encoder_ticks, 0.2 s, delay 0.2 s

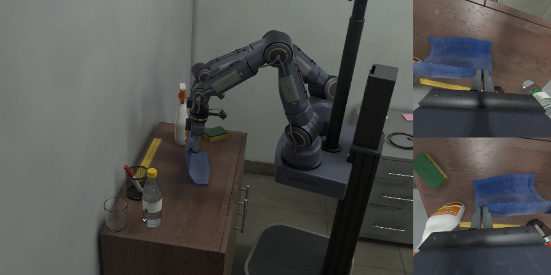R joints -51 66 -20 57 2 68 17, 496 174 157, 5 3 -100, -39 92 0, 4. L joints -13 20 -32 106 -12 48 13, 429 334 156, 6 2 -100, -38 92 0, 4. Torso joints 516. Camera -158 1779 1124, 30 -81 -51, -92 -38 5
1465,2800,1825,2696,2073,2827,2241,4,1899,2278,1685,3252,1911,2593,2195,4,516

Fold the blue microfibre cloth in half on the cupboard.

1517,2925,1826,2571,2066,2766,2232,0,1992,2416,1716,3183,1960,2464,2151,0,516
